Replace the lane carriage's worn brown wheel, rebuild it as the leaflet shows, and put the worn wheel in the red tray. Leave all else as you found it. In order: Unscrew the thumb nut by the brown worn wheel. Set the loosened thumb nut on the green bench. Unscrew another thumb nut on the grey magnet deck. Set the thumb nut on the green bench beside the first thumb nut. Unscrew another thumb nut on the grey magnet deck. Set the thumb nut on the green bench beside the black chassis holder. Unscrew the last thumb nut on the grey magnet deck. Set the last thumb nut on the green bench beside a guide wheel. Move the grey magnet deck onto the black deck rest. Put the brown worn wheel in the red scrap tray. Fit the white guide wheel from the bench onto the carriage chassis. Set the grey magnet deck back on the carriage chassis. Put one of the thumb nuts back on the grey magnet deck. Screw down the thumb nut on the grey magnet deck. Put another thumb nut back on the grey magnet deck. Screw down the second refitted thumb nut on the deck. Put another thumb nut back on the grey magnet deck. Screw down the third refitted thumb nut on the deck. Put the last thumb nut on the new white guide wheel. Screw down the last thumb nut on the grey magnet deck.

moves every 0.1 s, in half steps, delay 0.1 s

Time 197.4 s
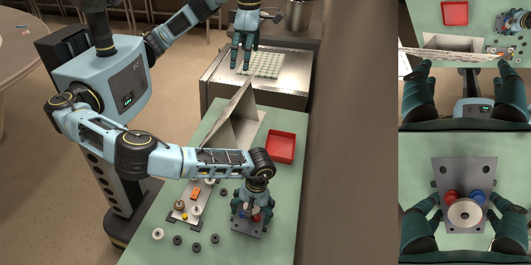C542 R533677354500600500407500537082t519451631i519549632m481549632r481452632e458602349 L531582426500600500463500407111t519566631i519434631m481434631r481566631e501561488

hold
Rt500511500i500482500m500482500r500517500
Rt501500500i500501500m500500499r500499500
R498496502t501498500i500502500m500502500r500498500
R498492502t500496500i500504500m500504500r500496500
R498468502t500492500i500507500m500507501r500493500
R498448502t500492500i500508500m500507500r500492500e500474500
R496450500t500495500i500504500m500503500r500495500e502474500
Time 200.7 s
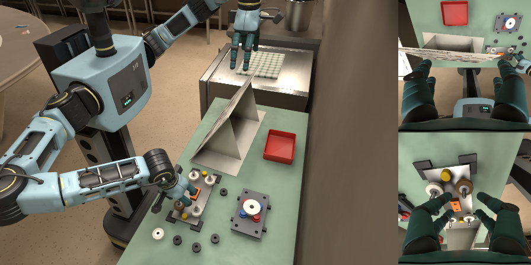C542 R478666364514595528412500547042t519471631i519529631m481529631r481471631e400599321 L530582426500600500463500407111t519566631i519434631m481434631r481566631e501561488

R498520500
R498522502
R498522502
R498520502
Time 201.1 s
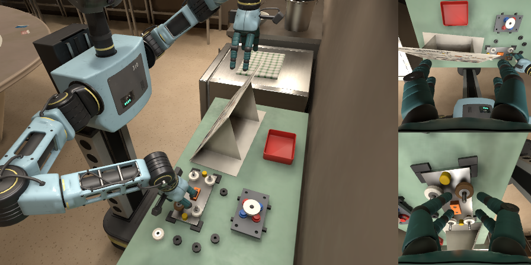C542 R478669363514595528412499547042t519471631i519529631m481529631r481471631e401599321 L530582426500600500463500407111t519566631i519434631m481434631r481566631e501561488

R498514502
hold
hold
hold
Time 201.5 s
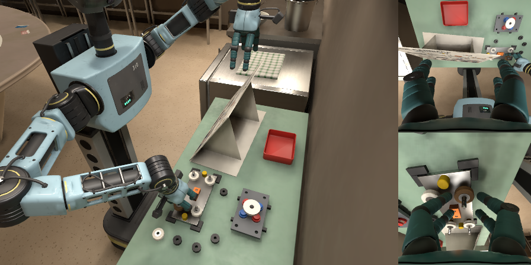C542 R478672363514595528412500547042t519471631i519529631m481529631r481471631e401600321 L530582426500600500463500407111t519566631i519434631m481434631r481566631e501561488

hold
Rt500511500i500489500m500489500r500511500
Rt500503499i500494499m500495499r500505499
Rt500504500i500496500m500496500r500504500
Rt500499500m500495500r500505500
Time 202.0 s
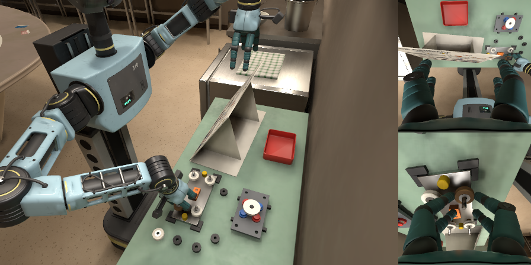C542 R478672363514595528412500547033t519475631i519524631m481523631r481477631e401600321 L530582426500600500463500407111t519566631i519434631m481434631r481566631e501561488

Rm500496500r500504500
Rm500496500r500504500
Rt500505499i500493498m500495499r500504499
Rt500510497i500485495m500489496r500511496
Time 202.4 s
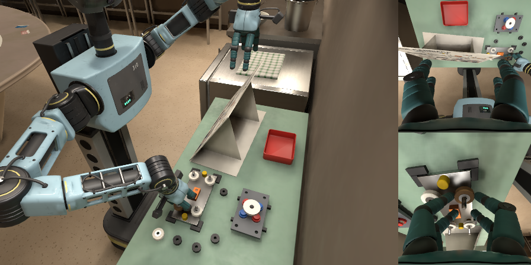C542 R478672363514595528412500547033t519475631i519524631m481519631r481481631e401600321 L530582426500600500463500407111t519566631i519434631m481434631r481566631e501561488

R500490502t500515496i500478493m500482493r500518493
R500476502i500479493r500515494
R500462502t500514496i500479493r500510496
R498454502i500478492m500495498
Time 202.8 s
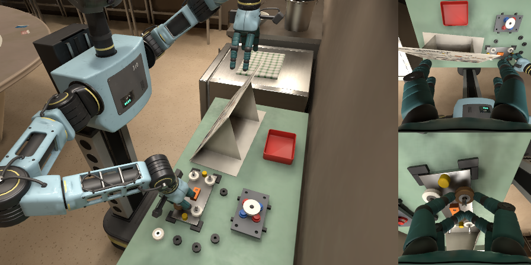C542 R478669363514595528412500547029t519478631i519522631m481506626r481494626e400599321 L530582426500600500463500407111t519566631i519434631m481434631r481566631e501561488

R498448504
R498444502
R526448507500504500500
R569460517500514500500e574470505
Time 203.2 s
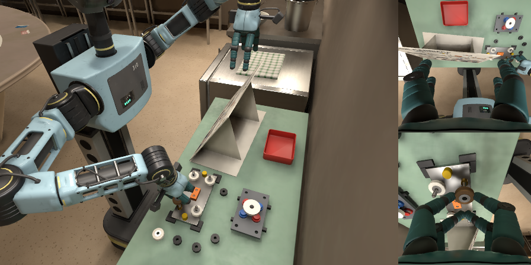C542 R478661363514595528412500547029t519478631i519522631m481506626r481494626e399598321 L530582426500600500463500407111t519566631i519434631m481434631r481566631e501561488

R617474524500522500500e622464512
R645486531500526500500e643460523
R659494534498530498500
R663496536498530498500
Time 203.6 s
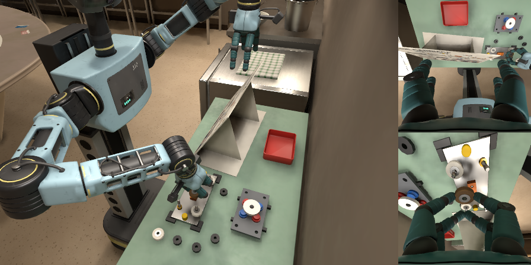C542 R498658366517595526418499557029t519478631i519522631m481506626r481494626e419592323 L531582426500600500463500407111t519566631i519434631m481434631r481566631e501561488

R661498536498532498500
R661498536500532496500
R655506534500530496500e627508579
R641518531500528496500e615518582
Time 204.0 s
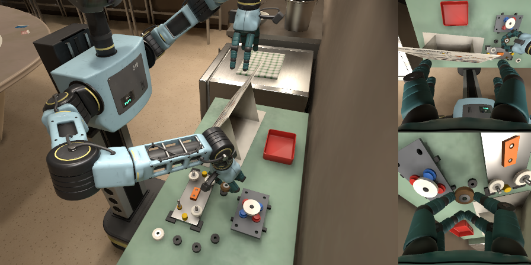C542 R522658371520595523428499569029t519478631i519522631m481506626r481494626e440592333 L530582426500600500463500407111t519566631i519434631m481434631r481566631e501561488

R609522526498522496500e589520571
R567518516e556516548
R532508509498508496500
hold
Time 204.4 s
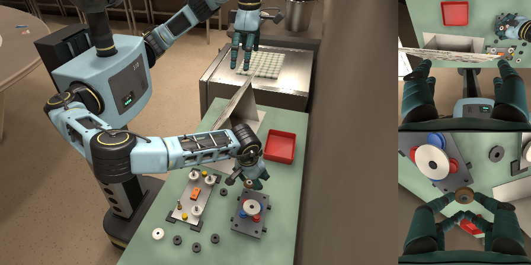C542 R536661374523595520435499576029t519478631i519522631m481506626r481494626e451594341 L531582427500600500463500407111t519566631i519434631m481434631r481566631e501561488

hold
hold
hold
B501500504
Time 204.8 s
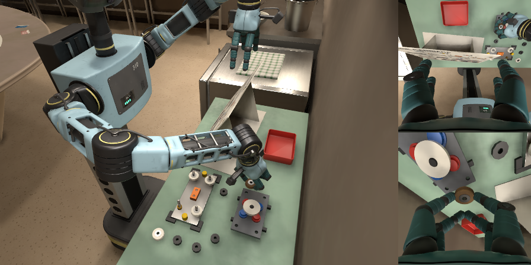C542 R537661374524595520435500576029t519478631i519522631m481506626r481494626e451594342 L531582426500600500463500407111t519566631i519434631m481434631r481566631e501561488

B505500516
B509499533
B514499549
B517499561
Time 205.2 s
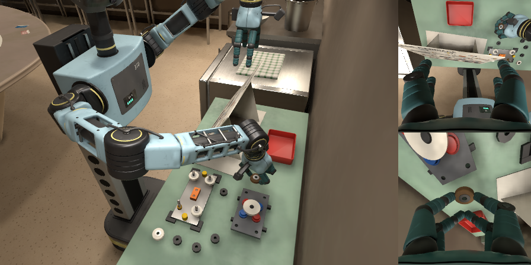C542 R546661383522595522429500570029t519478631i519522631m481506626r481494626e463594344 L535582435500600500471500404111t519566631i519434631m481434631r481566631e500561494

B520499568
B520499569
B519499566
B516499557
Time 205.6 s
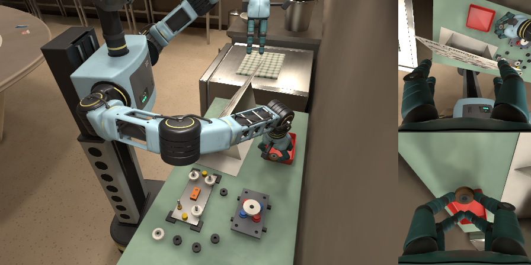C542 R564662408517595526417500555029t519478631i519522631m481506626r481494626e490594354 L544582457500600500490500400111t519566631i519434631m481434631r481566631e498561508

R496498500 B513499544
B508500528
hold
hold
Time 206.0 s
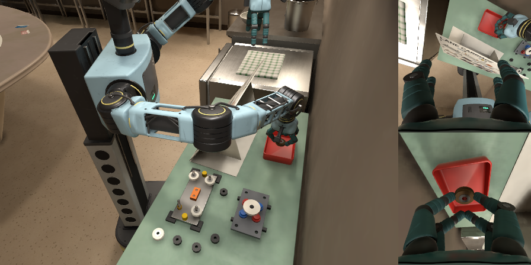C542 R571662421515595527412500548029t519478631i519522631m481506626r481494626e502594360 L546582468500600500499500400111t519566631i519434631m481434631r481566631e495561515

hold
hold
hold
hold
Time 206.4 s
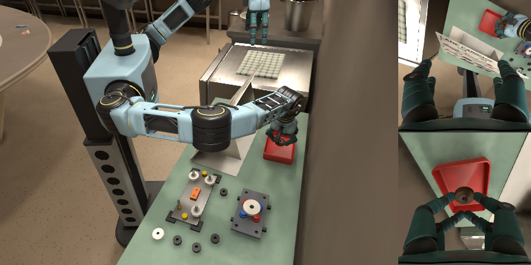C542 R570662421515595527412500548029t519478631i519522631m481506626r481494626e502594360 L545582468500600500499500400111t519566631i519434631m481434631r481566631e496561515

R498498502
hold
hold
hold
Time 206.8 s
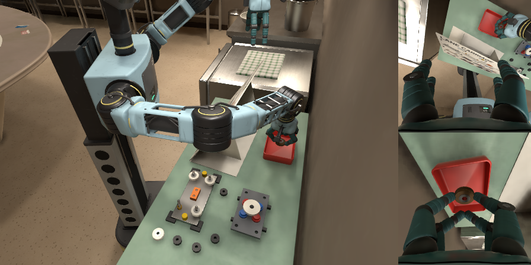C542 R570661421515595527412500548029t519478631i519522631m481506626r481494626e502594360 L545582468500600500499500400111t519566631i519434631m481434631r481566631e496561515

hold
R498524500
R500550500
R500570500
R500574500
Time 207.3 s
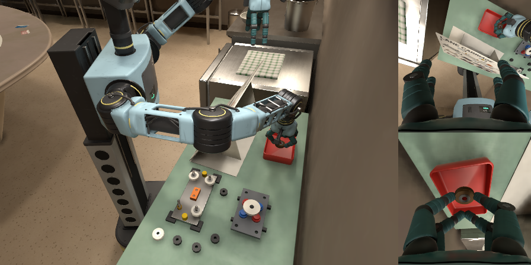C542 R571667421515595527412500548029t519478631i519522631m481506626r481494626e503597361 L545582468500600500499500400111t519566631i519434631m481434631r481566631e496561515

R498560500
R498544500
R496526500
hold
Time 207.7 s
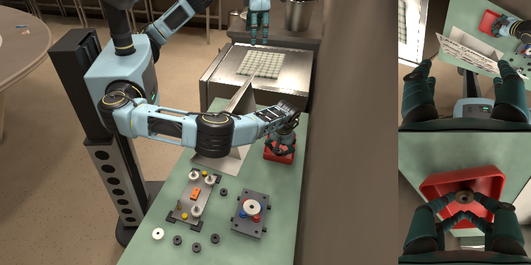C542 R571675421515595527412500548029t519478631i519522631m481506626r481494626e503601362 L546582468500600500499500400111t519566631i519434631m481434631r481566631e496561515

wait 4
R498498500t500507498i500489497m500498499r500502499
Rt500501500i500501500m500499500r500499500
R498496502t500498500i500502500m500502500r500498500
R498492502t500496500i500504500m500504500r500496500
R498478502t500493500i500506500m500514502r500487502e500488502
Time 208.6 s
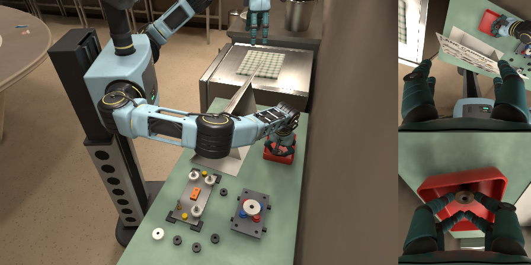C542 R571676421515595527412500548033t519476631i519525631m481507627r481492627e503602362 L546582468500600500499500400111t519566631i519434631m481434631r481566631e496561515

R498462500t500493500i500506500m500517503r500484503e500480500
R496444500t500498500i500502500m500516504r500485504e500474498
R494432496m500511503r500489503e496470492
R485422479500496500500e487462476
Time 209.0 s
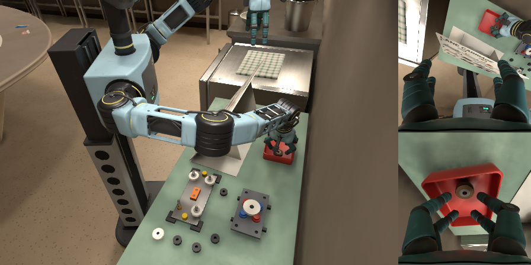C542 R571670421515595527412500548043t519470631i519529631m481523630r481477630e503598361 L546582468500600500499500400111t519566631i519434631m481434631r481566631e496561515

R474418455500492502500m500504501r500496501
R453436418498486502500
R436458388496482502500
R423478367496480502500r500499500
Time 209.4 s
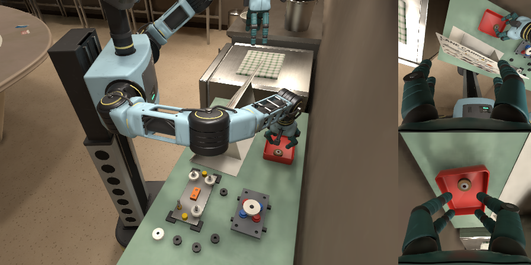C542 R567659413514595527410501544041t519471631i519529631m481528631r481472631e497593351 L546582468500600500499500400111t519566631i519434631m481434631r481566631e496561515

R417490357496478504500e418502397
R411496357494478504500e407502403
R405498360494478504500
R393498372494480504500
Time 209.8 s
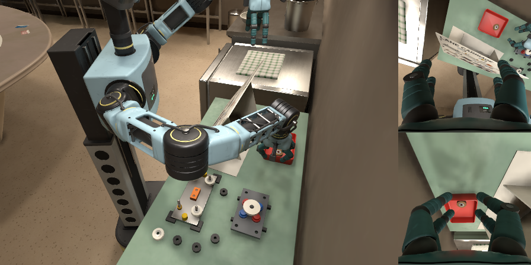C542 R554657392511596526406501534041t519471631i519529631m481528631r481472631e482593334 L546582467500600500499500400111t519566631i519434631m481434631r481566631e496561515

R382500386494482506500
R367500403492488506500
R357502421492492506500
R350504435492496504500
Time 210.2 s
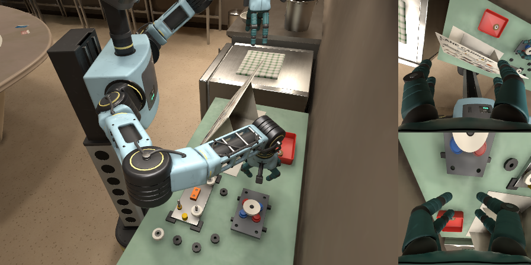C542 R536657375508597524403501526041t519471631i519529631m481528631r481472631e463597323 L546582467500600500499500400111t519566631i519434631m481434631r481566631e496561515

R354504447492498504500
R389502466
R433502482
hold
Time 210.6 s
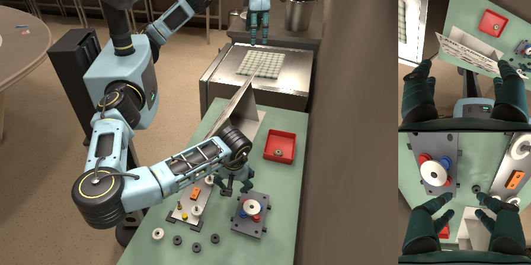C542 R516658367507598521403502525041t519471631i519529631m481528631r481472631e444602319 L545582467500600500499500400111t519566631i519434631m481434631r481566631e496561515

hold
hold
hold
hold
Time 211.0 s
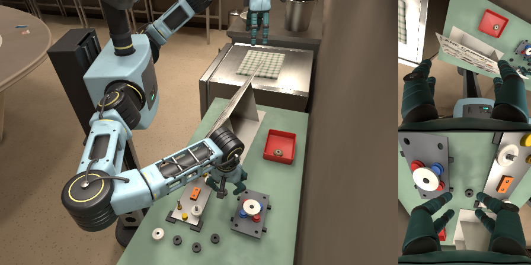C542 R514658366506598520403500525041t519471631i519529631m481528631r481472631e443602319 L546582468500600500499500400111t519566631i519434631m481434631r481566631e496561515

hold
R498498502 B499500496
B495501484
B491501467
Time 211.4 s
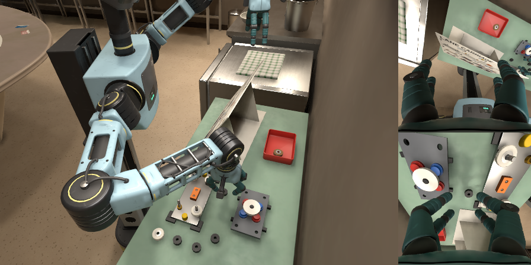C542 R513658365505598520403500526041t519471631i519529631m481528631r481472631e441602319 L546582467500600500498500400111t519566631i519434631m481434631r481566631e496561513

B486502451
B483503439
B480503431
B480503429
